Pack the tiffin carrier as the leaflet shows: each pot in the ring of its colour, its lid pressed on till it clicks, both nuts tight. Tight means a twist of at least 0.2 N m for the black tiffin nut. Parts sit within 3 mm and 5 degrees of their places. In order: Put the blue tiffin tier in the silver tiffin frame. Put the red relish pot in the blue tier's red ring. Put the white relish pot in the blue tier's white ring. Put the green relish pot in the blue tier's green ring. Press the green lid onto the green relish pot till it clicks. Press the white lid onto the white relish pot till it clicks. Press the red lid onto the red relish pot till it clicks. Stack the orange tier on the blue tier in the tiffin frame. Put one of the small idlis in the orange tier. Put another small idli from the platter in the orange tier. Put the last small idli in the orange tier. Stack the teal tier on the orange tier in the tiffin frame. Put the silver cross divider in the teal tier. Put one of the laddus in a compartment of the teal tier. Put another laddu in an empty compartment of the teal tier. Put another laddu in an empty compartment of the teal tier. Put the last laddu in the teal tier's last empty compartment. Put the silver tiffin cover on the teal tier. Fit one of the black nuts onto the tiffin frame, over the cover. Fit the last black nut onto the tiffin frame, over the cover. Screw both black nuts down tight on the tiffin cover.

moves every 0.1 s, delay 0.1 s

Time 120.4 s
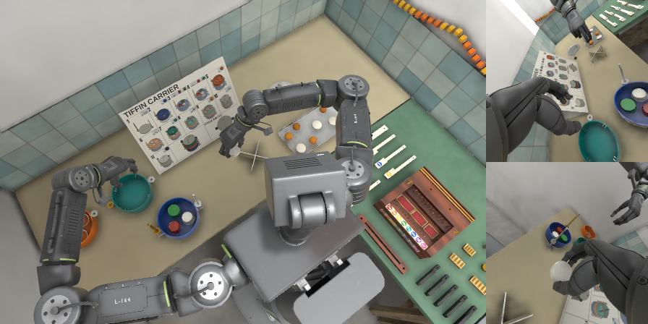C568 R489754360500600500425501434036t514514604i521562605m506563605r491535547l482535543e575713391 L411735332500600500442500418043t513488604i520433605m506433605r492466555l482467550e407691241

R467500460500475501500
R468500460500475501500t501530491r500501500
R468499460500476501500
R468499460500476501500
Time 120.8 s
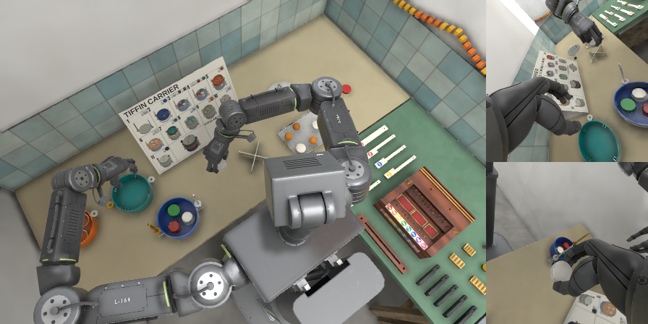C568 R478754347500600500446501416036t513514604i521562605m506563605r492536547l482535543e556716389 L411736332500600500442500418043t513488604i520433605m506433605r492466555l482467550e407691241

R467499460500476500500e439494485
R467499460500476500500e439484483
R467501461500476500500e441479480
R468505462500476501500e443483475
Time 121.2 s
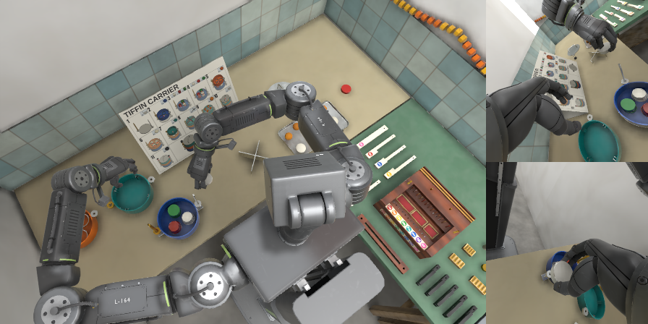C568 R467754334501600500471501404036t512514604i521562605m506563605r492536547l482535543e536713384 L411736332500600500442500418043t513488604i520433605m506433605r492466555l482467550e407691241

R469512462500476501500e444488469
R471523464500477501500t504530491i497484496e450500465
R473535466500479501500e454512460
R478546472500483501500e464522461
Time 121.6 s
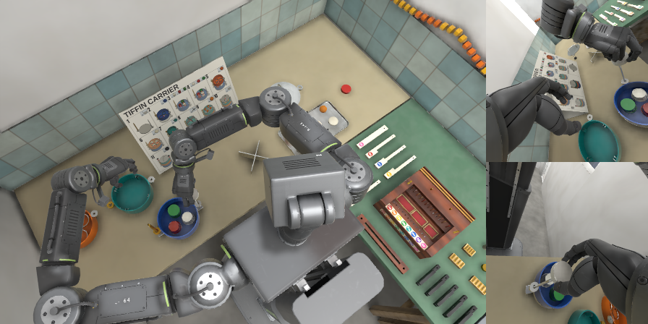C568 R456759322501600500498500400036t513514604i520562605m506563605r492536547l482535543e519711373 L411736332500600500442500418043t513488604i520433605m506433605r492466555l482467550e407691241

R483553479500487501500e473528463
R490557486500492501500e483534468
R495557491500495501500
R498549495
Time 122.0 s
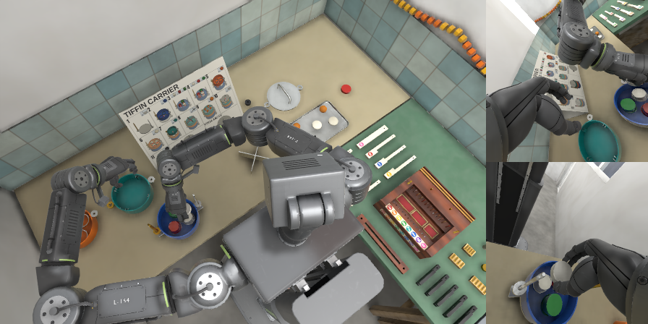C568 R450776315501600500513500401036t513514604i520562605m506563605r492536547l482535543e512721362 L411736332500600500442500418043t513488604i520433605m506433605r492466555l482467550e407691241

R501538498
R501523499
R502512500
hold
